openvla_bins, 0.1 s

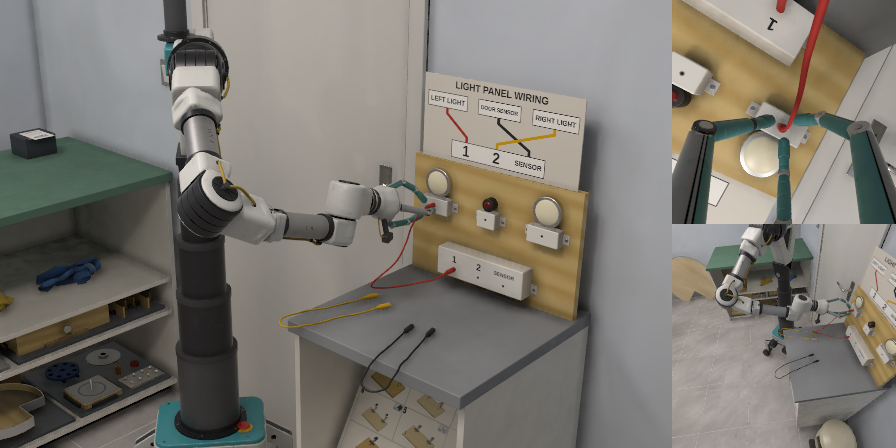R 211 -37 2182, 66 6 75, -72 -24 65, 26, tips 0 -19 200, 17 10 199, -17 10 200. Base. Camera 927, 0 -94 -35

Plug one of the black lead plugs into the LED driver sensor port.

126 128 126 124 126 130 38 128 128 128 128 128 128 128 128 128 128 128 128
